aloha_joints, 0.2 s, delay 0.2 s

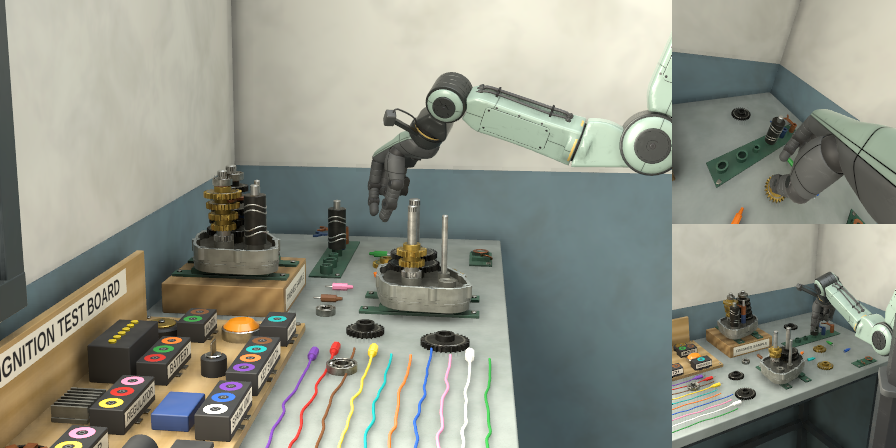R joints -38 12 96 -25 -75 59, 583 317 117, 9 22 -97, 96 -28 3, 13, tips 19 33 149, 21 78 150, 8 52 89, -14 49 80. Torso joints 788. Base. Camera -765 1435 457, 78 -59 -21, -60 -80 0
[-0.669, 0.206, 1.677, -0.429, -1.313, 1.022, 0.11, 0.019, 0.033, 0.149, 0.021, 0.078, 0.150, 0.008, 0.052, 0.089, -0.014, 0.049, 0.080, 0.788, 0.000, 0.000, 0.000]

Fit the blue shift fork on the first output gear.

[-0.504, 0.323, 1.419, -0.328, -1.089, 1.003, 0.11, 0.019, 0.033, 0.149, 0.021, 0.078, 0.150, 0.008, 0.053, 0.089, -0.014, 0.049, 0.080, 0.788, 0.000, 0.000, 0.000]
